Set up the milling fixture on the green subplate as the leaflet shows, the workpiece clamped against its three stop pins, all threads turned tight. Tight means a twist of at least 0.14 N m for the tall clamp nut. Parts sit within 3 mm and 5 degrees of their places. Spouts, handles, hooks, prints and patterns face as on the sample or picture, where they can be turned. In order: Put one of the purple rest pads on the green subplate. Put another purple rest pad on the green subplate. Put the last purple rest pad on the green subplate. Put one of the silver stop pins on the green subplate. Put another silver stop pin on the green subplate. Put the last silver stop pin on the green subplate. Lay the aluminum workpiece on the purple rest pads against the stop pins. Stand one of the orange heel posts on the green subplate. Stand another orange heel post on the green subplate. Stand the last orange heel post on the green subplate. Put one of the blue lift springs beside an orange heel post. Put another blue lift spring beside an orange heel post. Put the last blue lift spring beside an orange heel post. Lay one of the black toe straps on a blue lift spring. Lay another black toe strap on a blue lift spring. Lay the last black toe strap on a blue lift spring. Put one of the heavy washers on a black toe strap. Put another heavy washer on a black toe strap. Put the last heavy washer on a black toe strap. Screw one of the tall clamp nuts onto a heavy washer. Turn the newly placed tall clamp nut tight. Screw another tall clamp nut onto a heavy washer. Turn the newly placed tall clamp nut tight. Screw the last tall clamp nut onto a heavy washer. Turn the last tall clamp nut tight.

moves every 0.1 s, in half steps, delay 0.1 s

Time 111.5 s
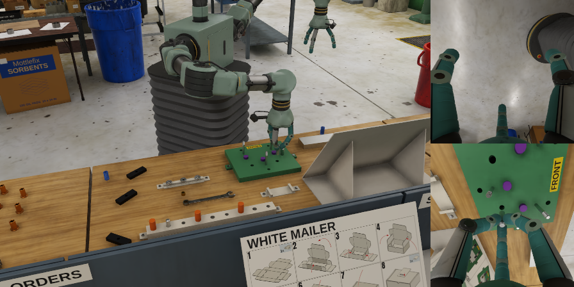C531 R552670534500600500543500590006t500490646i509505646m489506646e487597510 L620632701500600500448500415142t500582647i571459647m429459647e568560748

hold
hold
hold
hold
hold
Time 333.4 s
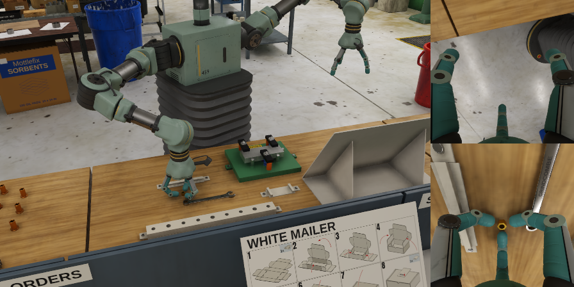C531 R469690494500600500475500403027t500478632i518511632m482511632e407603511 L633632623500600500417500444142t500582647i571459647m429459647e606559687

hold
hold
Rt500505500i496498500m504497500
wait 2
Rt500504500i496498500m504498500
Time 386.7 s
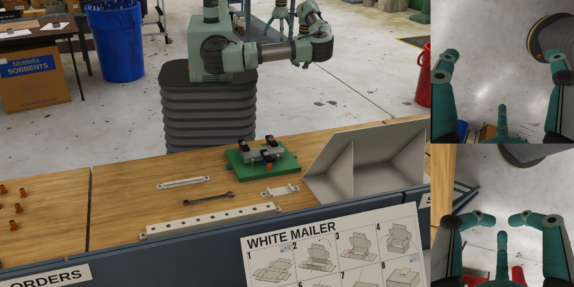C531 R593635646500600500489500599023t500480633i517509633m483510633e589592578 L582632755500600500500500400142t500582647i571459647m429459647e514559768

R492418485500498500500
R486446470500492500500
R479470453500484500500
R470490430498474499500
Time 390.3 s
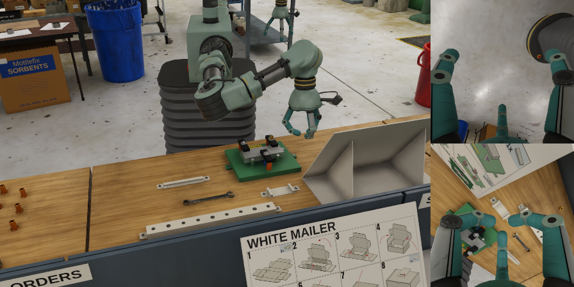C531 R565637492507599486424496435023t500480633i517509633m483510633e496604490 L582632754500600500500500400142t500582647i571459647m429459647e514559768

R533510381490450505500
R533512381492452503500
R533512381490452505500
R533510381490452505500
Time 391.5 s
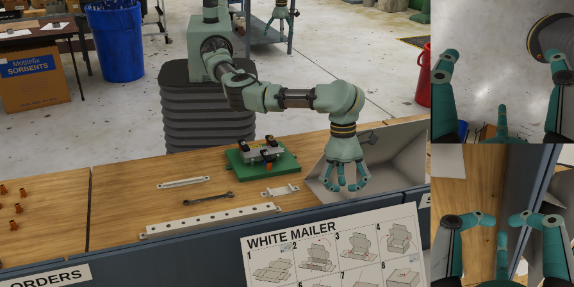C531 R580646440510598481485482403023t500480633i517509633m483510633e517599492 L582632754500600500500500400142t500582647i571459647m429459647e514559768

R498572499
R495582496i502504502
R498582493i503506502
R496568489i504507503
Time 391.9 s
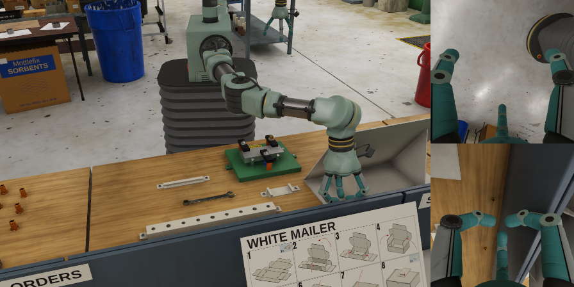C531 R580656441511597479487481403021t500480633i516504631m483510633e516602492 L582632755500600500500500400142t500582647i571459647m429459647e514559768

Ri503507502
Ri503508502
hold
Ri503510502
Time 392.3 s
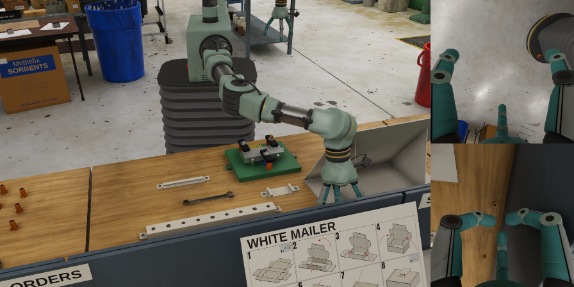C531 R581663441513597477489479403023t500480633i518503632m483510633e514604492 L582632755500600500500500400142t500582647i571459647m429459647e515558768

Ri503511502
R495522485i502512501
R495548485i502513501
R493574484i502513501
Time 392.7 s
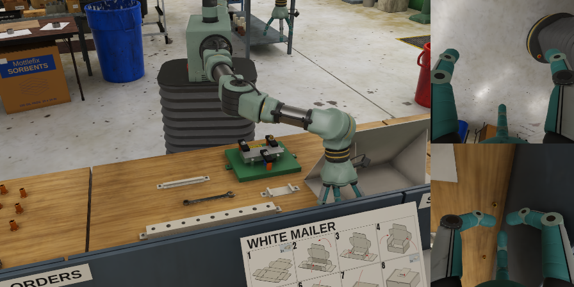C531 R581664441513596477489478403023t500480633i519505633m483510633e514604491 L582632755500600500500500400142t500582647i571459647m429459647e515558768

R494590482i501513501
R493588481i500513501
R493576481i499513500
R490558481i498514500
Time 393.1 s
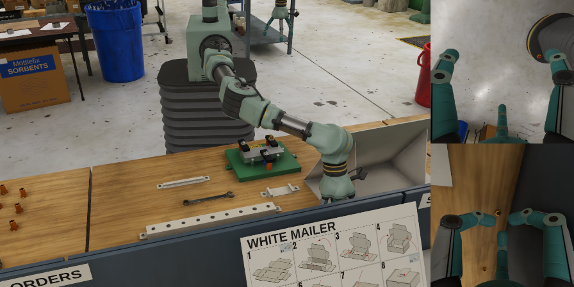C531 R581676442514596477490478403025t500480633i520508633m483510633e515607492 L582632755500600500500500400142t500582647i571459647m429459647e515558768

R488538480
Ri498513500
Ri498513500
R490514478i497512500
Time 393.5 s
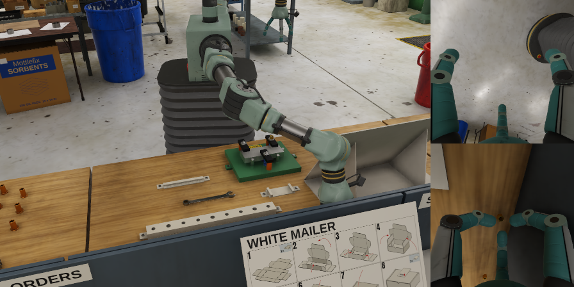C531 R581680442514596476490477403025t500480633i519511633m483510633e516608492 L582632756500600500500500400142t500582647i571459647m429459647e515558768

hold
Ri497511500
Ri497510500
R488514480512506510500
R487512484511502512500i497510500
R488512490510492513500
R490510494510486513500i497509500
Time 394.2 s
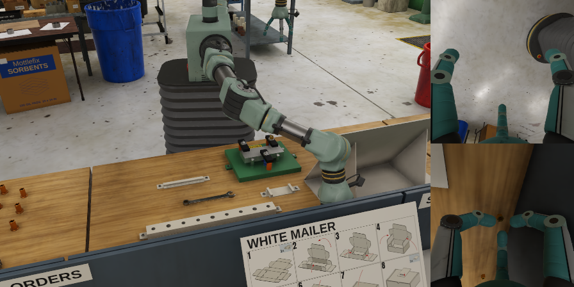C531 R581681442514596476493476403025t500480633i517513633m483510633e516608492 L582632755500600500500500400142t500582647i571459647m429459647e515558768

R491510495510478513500i498507500
R493508496507476514500i498506500
R494510495504472511500
R495512493502472510500i499502500
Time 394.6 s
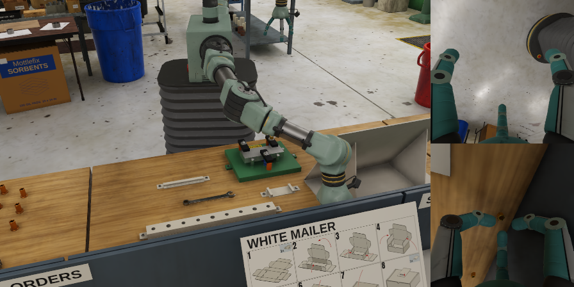C531 R580682441511597478508477403026t500480633i514518633m483510633e516608492 L582632754500600500500500400142t500582647i571459647m429459647e515559768

R497510492503476508500
R497504495502482507500i501498500
R497500497502490504500i501497500
Ri502497500
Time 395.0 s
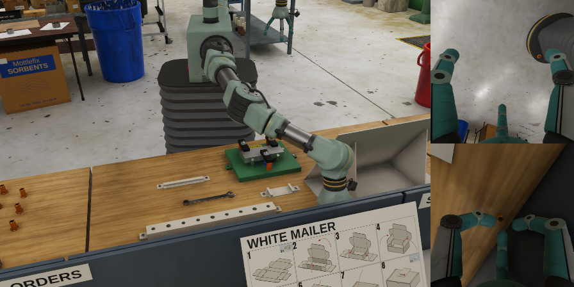C531 R580684440510597480523478405026t500480633i514518633m483510633e519609493 L582632754500600500500500400142t500582647i571459647m429459647e514559768

Ri503494500
R499498502500500500500i502494500
hold
hold
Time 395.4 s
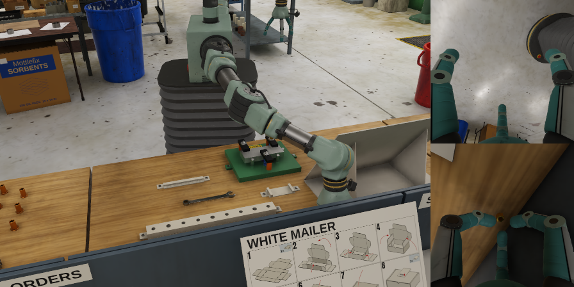C531 R580685440510598480524479405024t500480633i517512633m483510633e520609493 L582632754500600500500500400142t500582647i571459647m429459647e514559768

R497502503i500499500
R497510503
R497516503
R499518502
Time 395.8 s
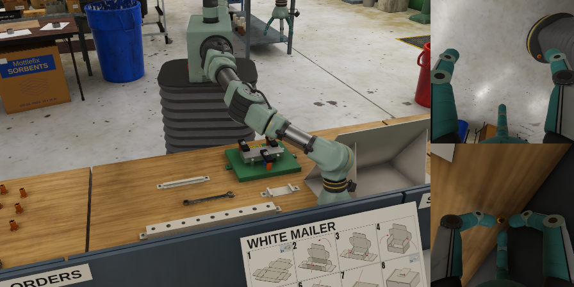C531 R580686440510598480524479405024t500480633i517510633m483510633e520610493 L582632754500600500500500400142t500582647i571459647m429459647e514559768

R497518500
R499516502
R497510503
R499504502
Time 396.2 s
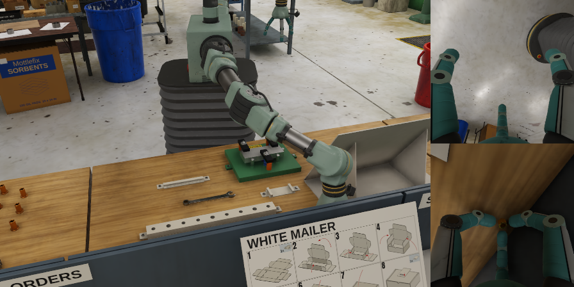C531 R580689440510598480524479405024t500480633i517510633m483510633e521611493 L582632754500600500500500400142t500582647i571459647m429459647e514559768

Rt500499500
hold
hold
Rt500504501i496497500m505497500
hold
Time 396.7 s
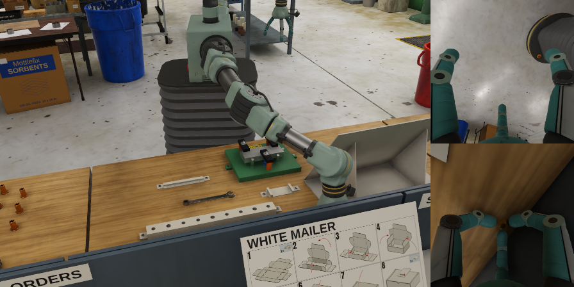C531 R580690440510598480524479405023t500481632i517510633m483510633e521611493 L582632754500600500500500400142t500582647i571459647m429459647e514559768

Ri496497500
Rt500504501i495497500m505497500
Ri495498500m505497500
Rt500504501i499500500m501500500
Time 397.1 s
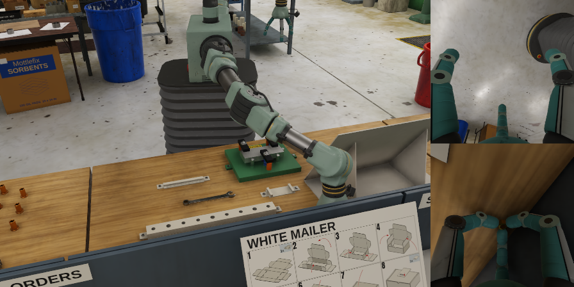C531 R580690440510598481524479405014t500485632i514508633m487507633e521611493 L582632754500600500500500400142t500582647i571459647m429459647e514559768

Rt500500499i498499498m502499498
Rt500502498i495497496m505497496
Rm506496496
Rm505497497
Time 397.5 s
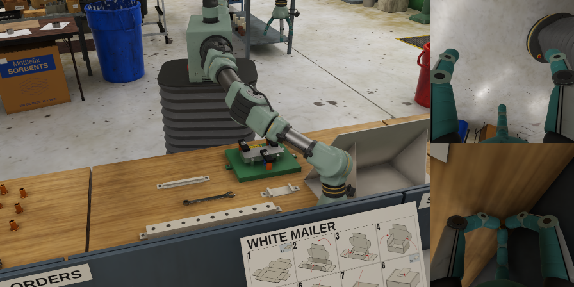C531 R580690440510598480524479405011t500487632i512507633m489507633e521612493 L582632754500600500500500400142t500582647i571459647m429459647e514559768

hold
hold
R492498503
R486496507
R479496509
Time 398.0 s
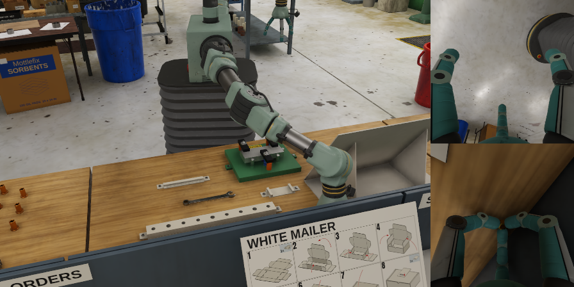C531 R580690440510598480524479405010t500487632i512506632m490506632e521611493 L582632754500600500500500400142t500582647i571459647m429459647e514559768

R474496509
R464498511
R456498515
R448498518
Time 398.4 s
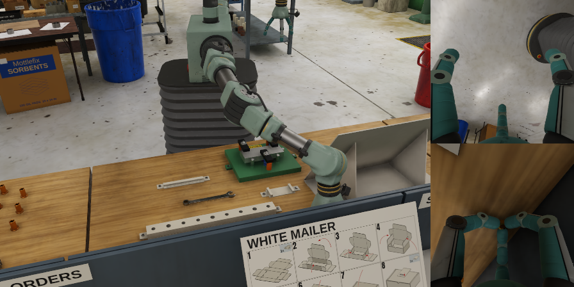C531 R576690441510598480524478405010t500487632i512506632m490506632e516610492 L582632754500600500500500400142t500582647i571459647m429459647e514559768

R443498520
R448498518
R459498515
R474498509
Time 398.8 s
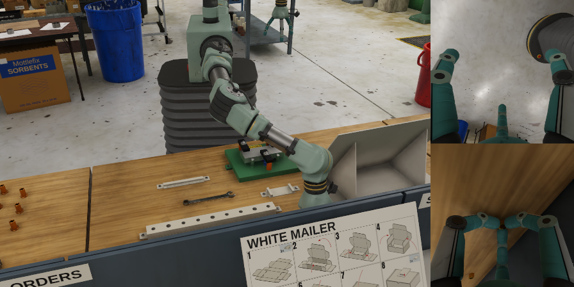C531 R567690444510598480524478405010t500487632i512506632m490506632e505607490 L582632754500600500500500400142t500582647i571459647m429459647e514559768

hold
Rt500502498m503497497
hold
hold
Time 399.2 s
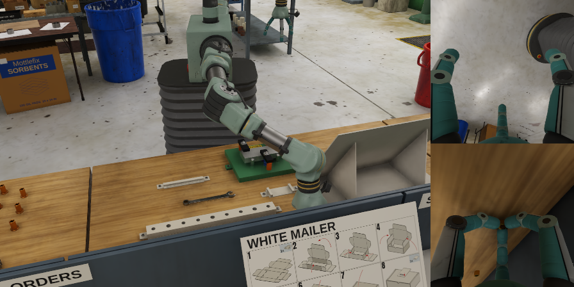C531 R564690445510598480524478405010t500487632i512506632m490506632e502606490 L582632754500600500500500400142t500582647i571459647m429459647e514559768

hold
hold
R497496503
R499496504
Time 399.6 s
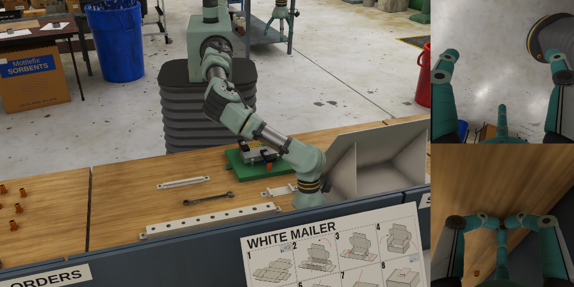C531 R564690445510598480524479405010t500487632i512506632m489505632e502606490 L582632754500600500500500400142t500582647i571459647m429459647e514559768

hold
hold
hold
Rt500502499i497499498m502498499
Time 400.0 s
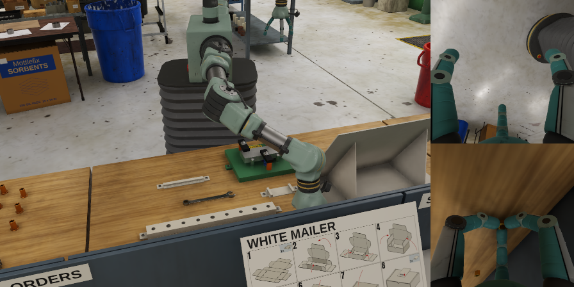C531 R564690445510598480524479405010t500487632i512506632m489505632e502606490 L582632754500600500500500400142t500582647i571459647m429459647e514559768

Rt500501500i499500500m501499500
Rt500499500i501500500m499500500
Rt500498500i502501500m498501500
Rt500496500i503502500m497502500
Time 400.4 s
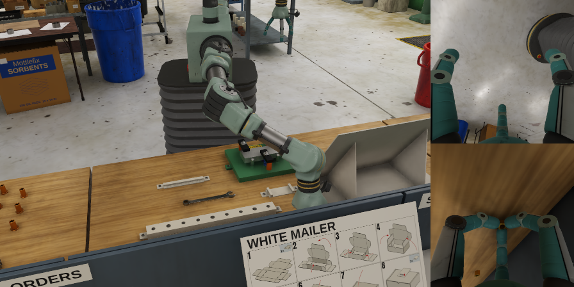C531 R564690445510598480524479405011t500486632i512506633m489506633e502606490 L582632754500600500500500400142t500582647i571459647m429459647e514559768

Rt500496500i504502500m497502500
Rt500496500i503502500
Rt500497500
hold
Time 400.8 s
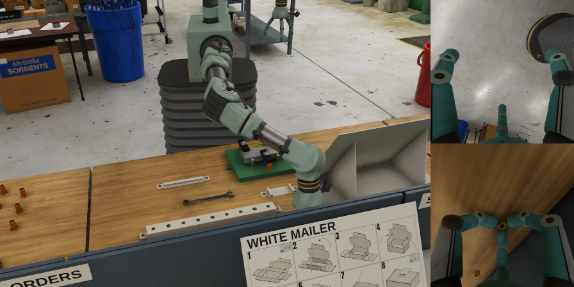C531 R564690445510598480524479405018t500482632i516508633m486508633e502606490 L582632754500600500500500400142t500582647i571459647m429459647e514559768

hold
Rt500498501
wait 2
R499498502502500501500
R499498502507502504500
R499500502513502506500t500499501
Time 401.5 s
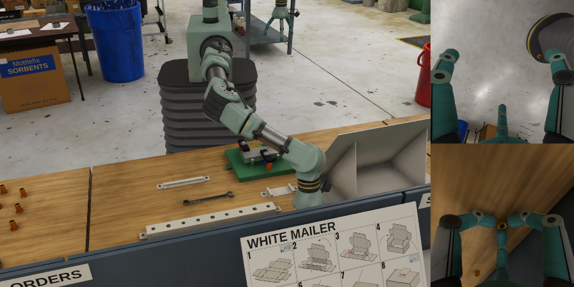C531 R564690445509598481524479405021t500481632i516508632m485508633e502606490 L582632754500600500500500400142t500582647i571459647m429459647e514559768

R499500502519502508500
R497500500522504511500
R499500502522504511500
R500500500519504508500t500500501
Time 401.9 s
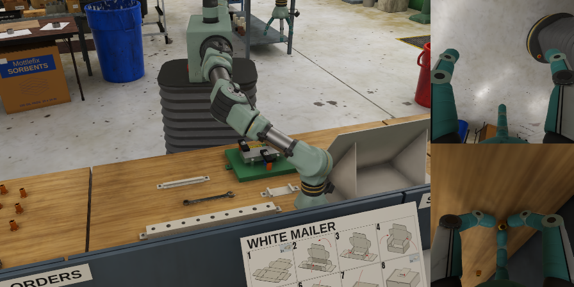C531 R564690446504600492523491403021t500480632i516508632m485508633e507608491 L582632754500600500500500400142t500582647i571459647m429459647e514559768

R500498500515502505500t500501500
R499498502
R499498502503500503500
Rm498501500
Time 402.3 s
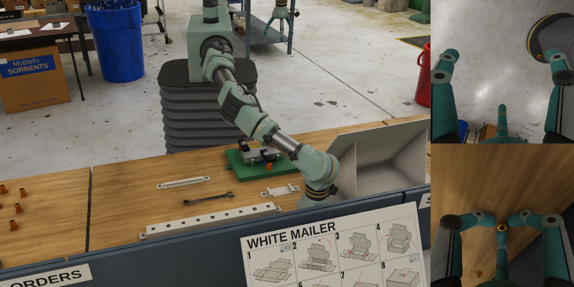C531 R564691446501600500522500402020t500481632i516509632m485508633e514610492 L582632754500600500500500400142t500582647i571459647m429459647e514559768

Rt500501500
Rm498501500
hold
R496496502500508500500t500505500i496498500m504498500
R496498502500520500500
